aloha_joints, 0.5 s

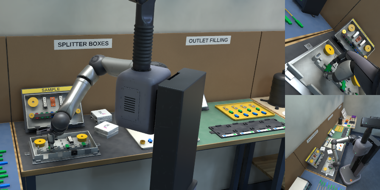R joints 90 14 52 100 49 80 -35, 476 -25 38, 9 2 -100, 76 -65 6, 17, tips 13 19 105, 12 59 105, 5 38 53, -8 36 47. Torso joints 834. Base. Camera -486 1126 857, 40 -85 -36, -89 -44 6
[1.567, 0.238, 0.900, 1.752, 0.851, 1.402, -0.607, 0.21, 0.013, 0.019, 0.105, 0.012, 0.059, 0.105, 0.005, 0.038, 0.053, -0.008, 0.036, 0.047, 0.834, 0.000, 0.000, 0.000]

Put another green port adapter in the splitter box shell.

[1.548, 0.244, 0.908, 1.743, 0.835, 1.405, -0.613, 0.25, 0.012, 0.016, 0.105, 0.012, 0.062, 0.105, 0.005, 0.038, 0.053, -0.008, 0.036, 0.047, 0.834, 0.000, 0.000, 0.000]
